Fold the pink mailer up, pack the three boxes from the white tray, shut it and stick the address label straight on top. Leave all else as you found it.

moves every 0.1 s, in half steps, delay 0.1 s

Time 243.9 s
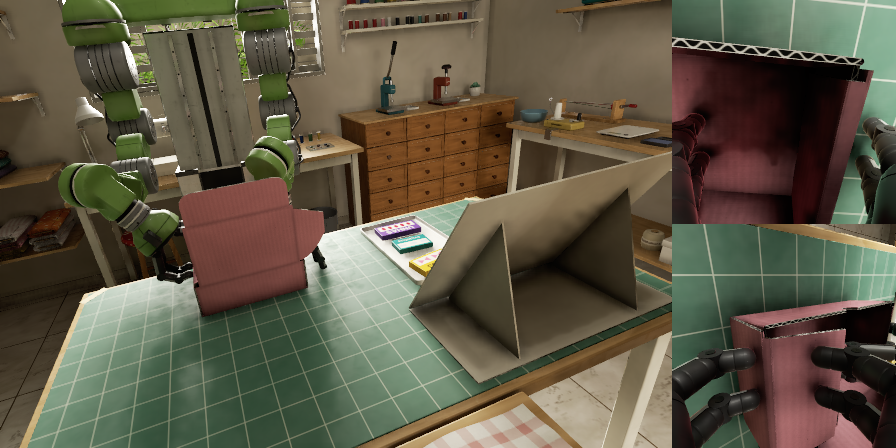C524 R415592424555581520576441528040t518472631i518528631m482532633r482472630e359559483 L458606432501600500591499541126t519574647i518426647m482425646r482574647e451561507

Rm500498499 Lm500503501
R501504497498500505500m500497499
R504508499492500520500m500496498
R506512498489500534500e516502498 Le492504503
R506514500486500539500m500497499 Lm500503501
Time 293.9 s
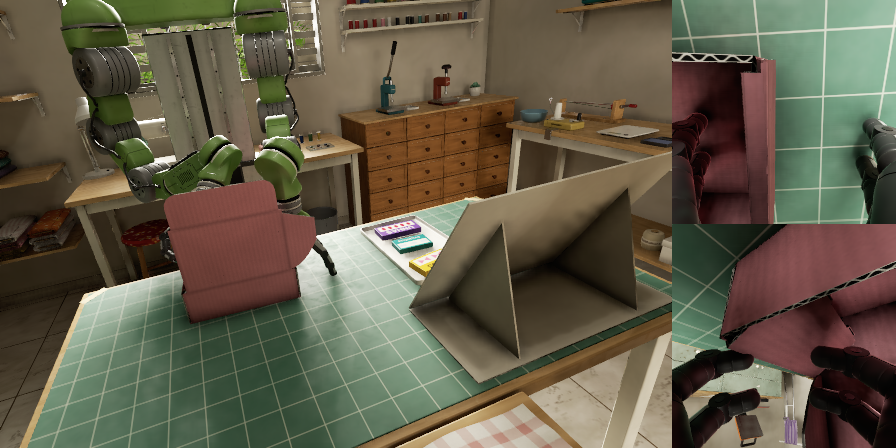C524 R411589415477570432595502470041t518470631i518528631m482528630r482473630e364566496 L464605427501600499596500528126t518574647i518427647m482426646r482574646e453558501

Rt500520492 Li500507502
R515518501
R508512499
R501508496t501520492 Li500507503m500501500
R494508494 Li500507503
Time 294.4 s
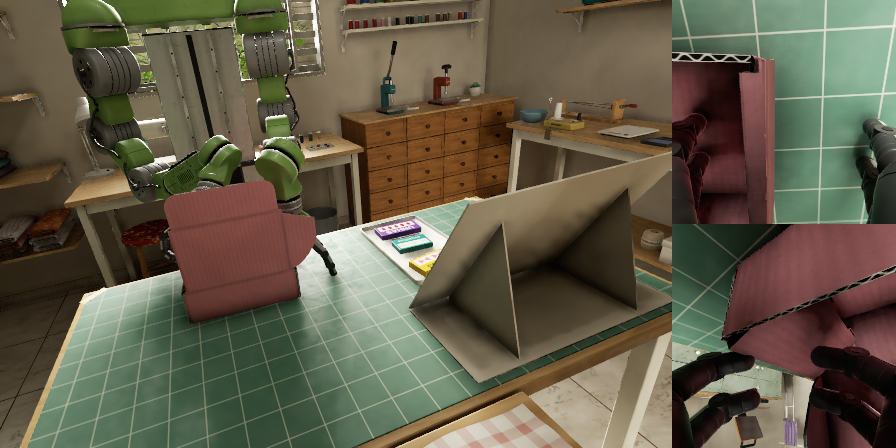C524 R411589415477571433595502470039t517472630i518528631m482528630r482473630e364566496 L464606427500600499596500528126t518574647i518426646m482425646r482574646e453558501

R493508492
R497508492t501513494
R502508493t501510496 Lm500503502
Rt501507497 Li500509504
Rt501505499 Lm500504502
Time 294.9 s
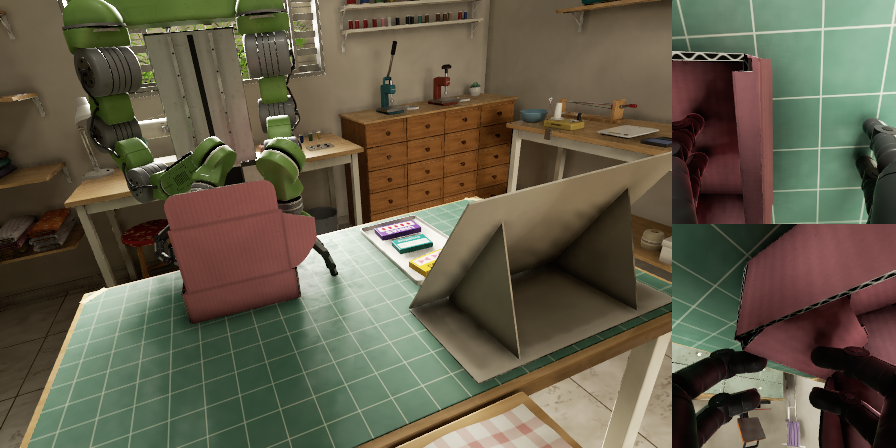C524 R408589415477571433595501469031t518481627i518528631m482528630r482473630e361567497 L464606427500600499596500528126t518574647i518425646m482424645r482574646e453558502

Rt500503500
Rt500502501 Lm500505502
Rt500501502
Rt500500502 Lm500505502
Rt500499502 Li500509504
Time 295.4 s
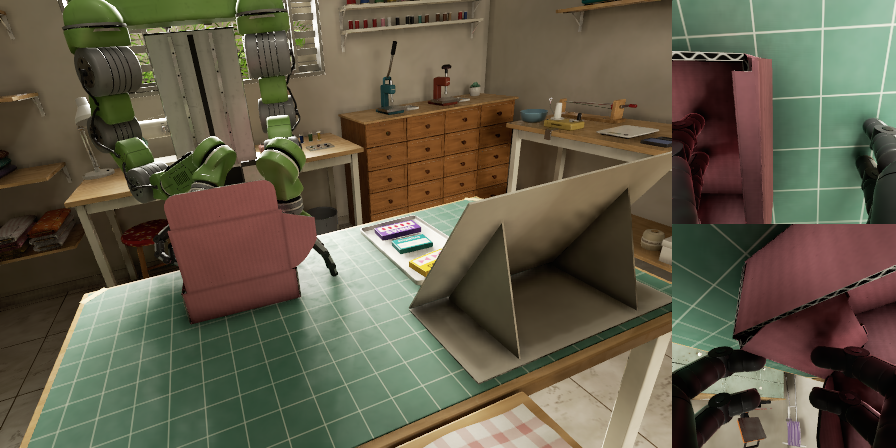C524 R408589415477571433595500469032t519480627i518528631m482528630r482473630e362567497 L464606427500600499596500528126t518574647i518425646m482424646r482574646e453558502

Rt500498503 Lm500506502
Rt500497503
Rt500496504 L498528505i500510503
Rt500495504 Lm500506502
Rt500495504
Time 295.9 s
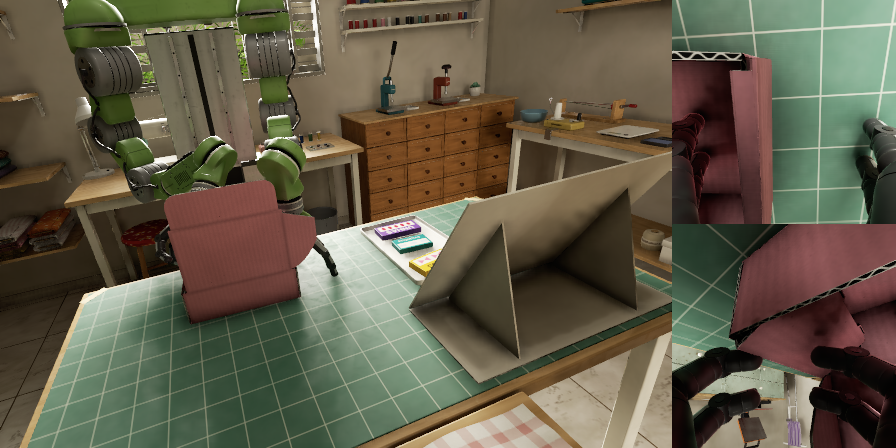C524 R409589415477571433595500468035t519477628i518528631m482528630r482473630e362566497 L464606427500600499596500528126t518574647i518425647m482425646r482574646e453558502

Rt500494504
Rt500494504
Li500511504
Rt500498501
Lm500506503
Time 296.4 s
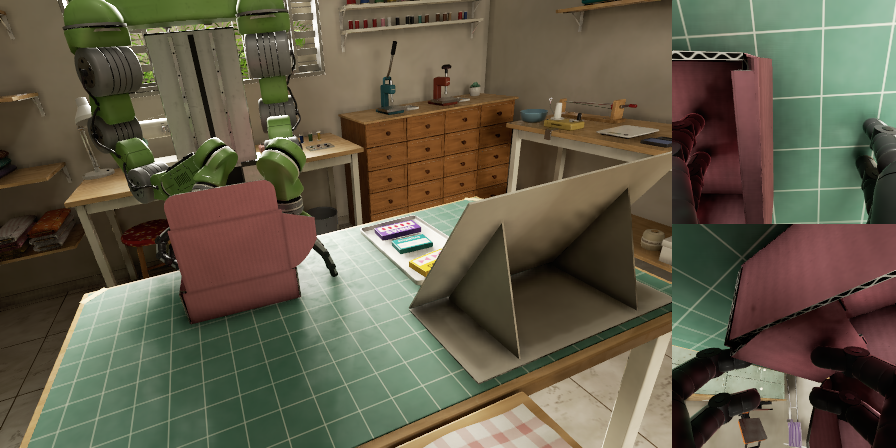C524 R409590414477571433595500468041t519470633i518528631m482528630r482473630e362567497 L464606427500600499596500528126t518574647i518425646m482426646r482574646e453558502

hold
R490498495506494500500t500501499 Lt501500499
R473490490516484498500 Li500511504
R462488488526472497500t500502498
R464492489533464499500t500502498
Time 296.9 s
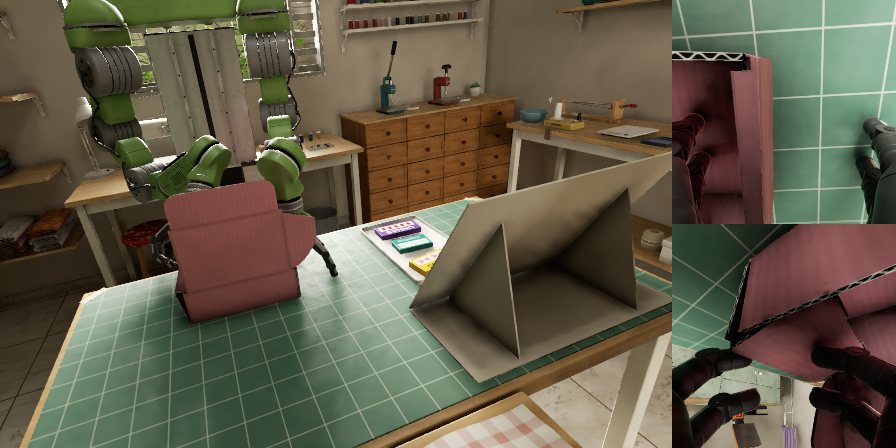C524 R407589414481574436596501473042t519470632i518528631m482528630r482473630e360566498 L464606427500600499596500528126t519574646i518425646m482426647r482574646e453558502

R471494491536460500500
R475496490535458498500 Li500511504m500506502
R477496489533456499500 Li500511504
R477496489532454499500
R477496489527452499500
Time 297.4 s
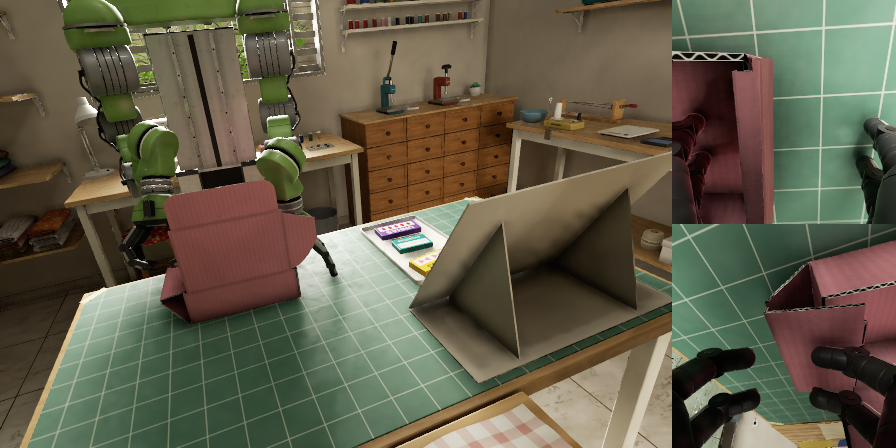C524 R399587412503591459599502511040t519472631i518528631m482528630r482473630e358562496 L464606427500600499596500528126t519574646i518426646m482426647r482574646e453558502

R476496487523450498500
R478498485518448498500 Lm500506502
R478498485516446498500 Li500512505
R478498485514446497500
R479496484512446498500
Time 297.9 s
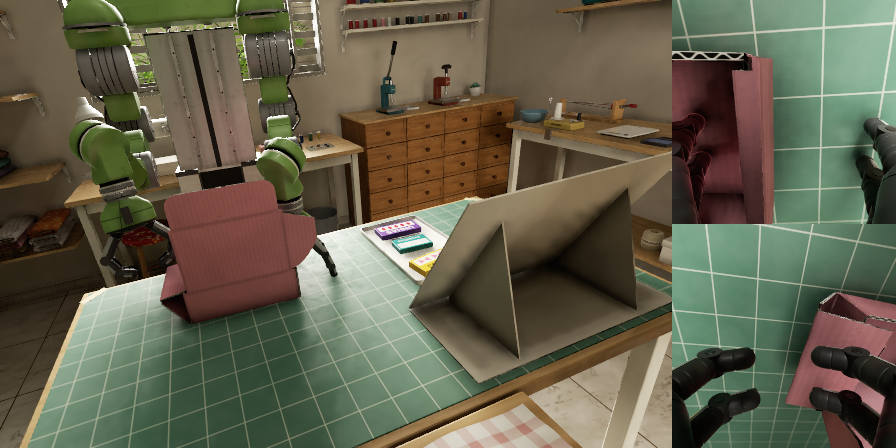C524 R394587410518597484584494555040t519472631i518528631m482528630r482473630e359556487 L464606427500600499596501528126t519574646i518426646m482426647r482574646e453558502

R481500483511446496500
R483502483508444493500
R487504481503446490500 Li500512504
R492506477495448487500
R498510477491448482500
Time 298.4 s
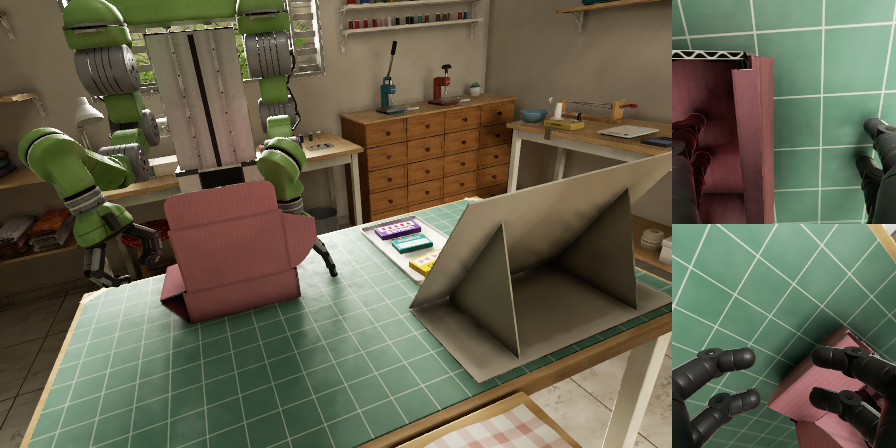C524 R389586407527596503546484587040t519472631i518528631m482528630r482473630e359548477 L464606427500600499596501528126t519574646i518426647m482426647r482574646e453558502

R500514477488450479500
R502516476486452478500 Li500511503
R505516477485452476500
R505516477485454476500
R504516475485454476500 Lm500505501
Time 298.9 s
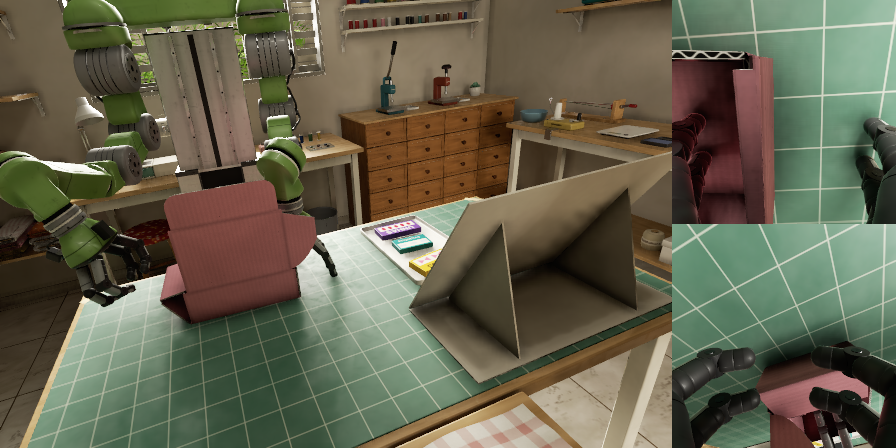C524 R390589401542590510499490599040t519472631i518528631m482528630r482473630e357548470 L464606427500600499596501528126t519574646i518426646m482427647r482574646e453558502

R503512480489462481500
R502506489494480489500
Li500511504m500504502
hold
hold
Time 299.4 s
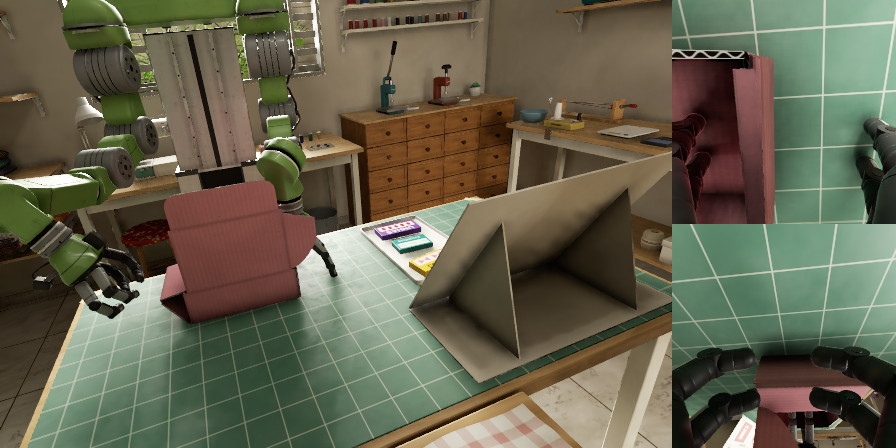C524 R391592397551585515472500596040t519472631i518528631m482528630r482473630e356547464 L464606427500600499596501527126t519574646i518426646m482427646r482574646e453558502

R497498510510518505500
R497494520520538510500
R496492525525546510500 Li500512505
R496492525527544510500
R495492523527544510500
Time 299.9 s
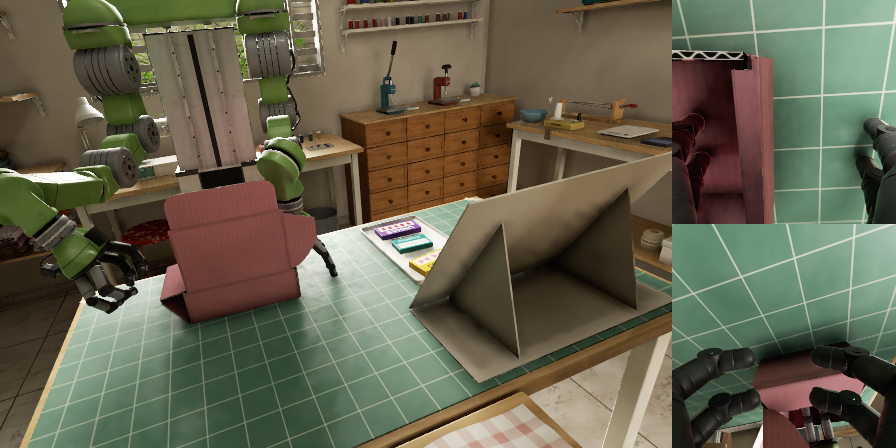C524 R390590401550585514494488599040t519472631i518528631m482528630r482473630e355548468 L464606427500600499596501528126t519574646i518426646m482426646r482574646e453558502

R497494522527544510500
R499494522527544510500 Lm500505502
R501498521528544507500
R505502520528544507500
R509506518527542505500e501504515
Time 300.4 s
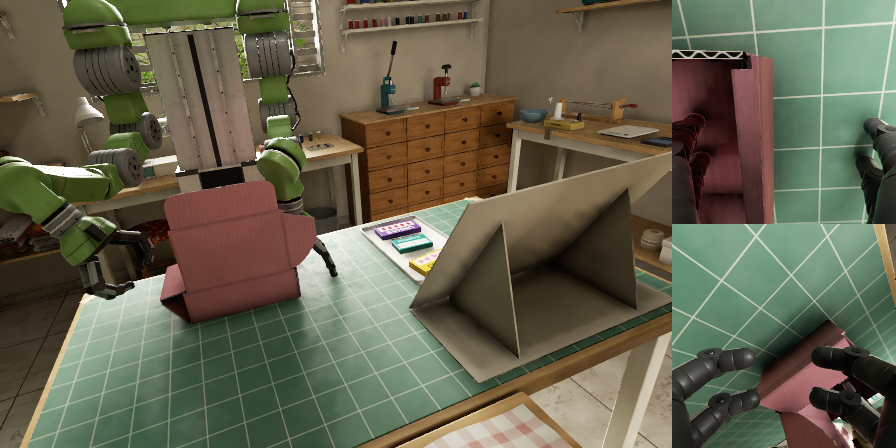C524 R390588407549586514532468589040t519472631i518528631m482528630r482473630e355550473 L464606427500600499596501528126t519574646i518426647m482426646r482574646e453558502

R514510516529542504500
R516510515529544504500
R518512515529544504500
R518514515527544503500
R516514515527544503500
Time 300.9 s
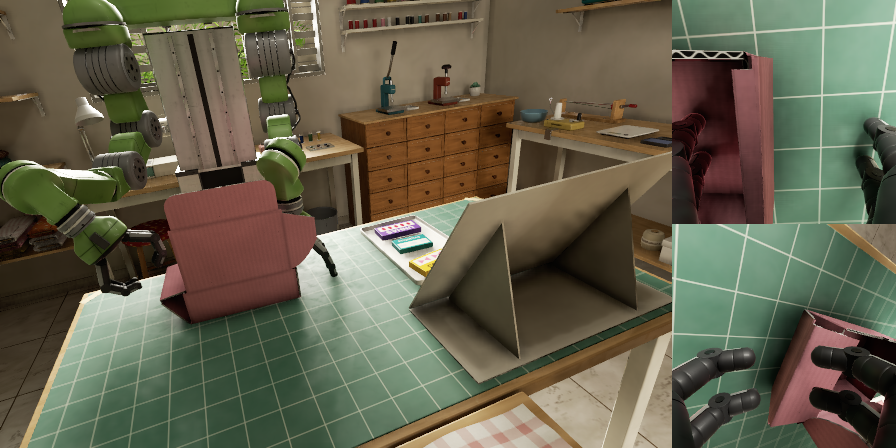C524 R393591412551585516567449554040t519472631i518528631m482528630r482473630e356553477 L464606427500600499596501528126t519574646i518426647m482426647r482574646e453558502

R518512515527542503500
R533506514518526502500
R550502514
R552500515 Li500512504
R547500513
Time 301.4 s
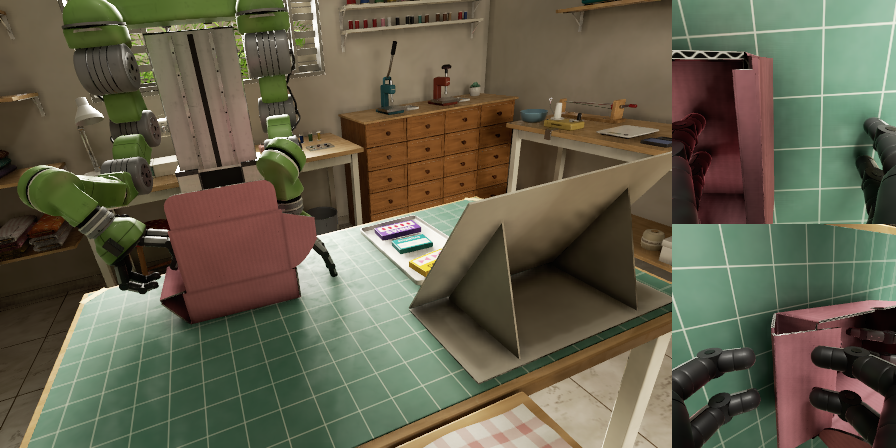C524 R401593417553583516580444524040t519472631i518528631m482528630r482473630e357558480 L464606427500600499596501528126t519574646i518426647m482426647r482574646e453558502

R538502510 Lm500504503
R531500508
R521500505 Lm500504502
R514502503
Rt500501500
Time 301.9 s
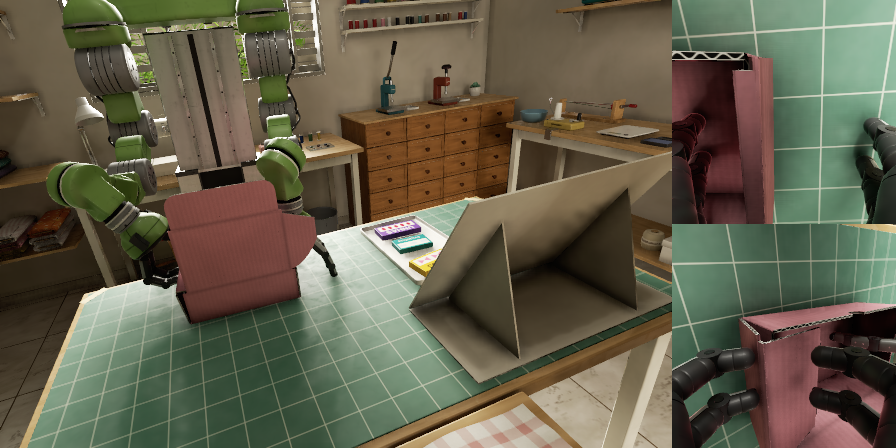C524 R411592420553583516580445524040t519472630i518528631m482528630r482472630e359559481 L464606427500600499596500528126t519574646i518426647m482426648r482574646e453558502

R504502499
Lm500504501
hold
R504500499
R506496500498500507500t500502500
R511490500497500514500
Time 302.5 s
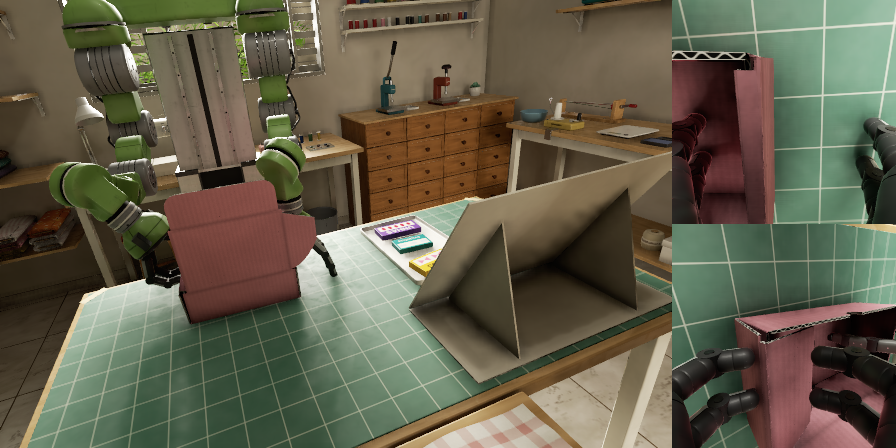C524 R411592420553583516579444524041t519471630i518528631m482528630r482472631e359559481 L464606427500600499596501528126t519574646i518426647m482426647r482574646e453558502

R511486502495500517500t499503500r500501500 Lm500503501
R511486502493500517500
R511490502494500519500r500502500 Li500511503
R511492502495500517500t500505498
R513496502497500514500r500503499
